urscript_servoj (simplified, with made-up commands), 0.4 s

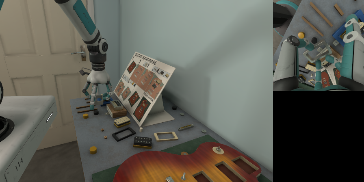R joints -58 22 117 1 42 54, 301 397 81, -1 -1 -100, 100 6 -1, 44, tips 0 -33 134, 102 -34 138, 17 24 133, -16 22 133, -101 -33 138. Torso joints 687. Camera 359 -325 428, 16 91 -39, 99 -15 4
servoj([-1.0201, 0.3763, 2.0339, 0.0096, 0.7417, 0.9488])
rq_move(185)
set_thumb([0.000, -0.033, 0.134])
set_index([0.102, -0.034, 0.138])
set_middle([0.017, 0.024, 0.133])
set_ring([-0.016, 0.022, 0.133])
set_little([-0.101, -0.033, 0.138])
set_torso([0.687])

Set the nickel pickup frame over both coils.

servoj([-1.0809, 0.6013, 1.6785, 0.0135, 0.8647, 0.7877])
rq_move(209)
set_thumb([0.000, -0.030, 0.133])
set_index([0.102, -0.033, 0.138])
set_middle([0.016, 0.022, 0.132])
set_ring([-0.016, 0.020, 0.132])
